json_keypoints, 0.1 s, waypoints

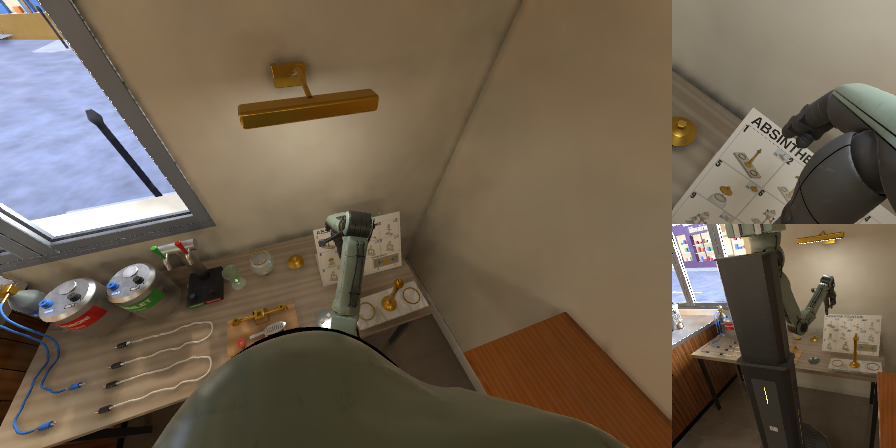R 567 -176 360, 0 0 -100, 100 0 0, 115, tips 19 -13 147, 30 125 149, 8 126 150, -13 48 80. Base. Head -18 50. Camera 101 -24 1042, 61 -20 -77, -31 -95 0
{"arm": {"points": [567.4, -175.7, 480.1, 499.9, -175.7, 360.1, 635.1, -175.8, 360.2], "thumb": [19.4, -13.1, 147.5], "index": [30.5, 125.0, 149.2], "middle": [8.3, 125.7, 149.9], "ring": [-13.3, 48.4, 79.9]}, "base": [0.0, 0.0, 0.000], "head": [-0.316, 0.873]}

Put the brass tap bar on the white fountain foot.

{"arm": {"points": [567.5, -165.6, 473.5, 499.9, -165.6, 353.6, 635.1, -165.7, 353.5], "thumb": [19.4, -10.6, 148.0], "index": [30.5, 120.0, 150.2], "middle": [8.3, 123.2, 149.9], "ring": [-13.3, 48.6, 80.2]}, "base": [0.2, 0.0, 0.000], "head": [-0.328, 0.884]}
